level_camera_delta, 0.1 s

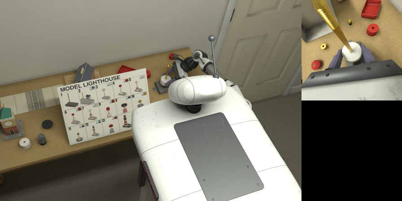R 192 1483 1277, -70 70 -11, -16 0 99, 57. Base. Camera 1548, 6 79 61, 100 -7 0

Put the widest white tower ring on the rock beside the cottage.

R500527499499500500490 B500500500
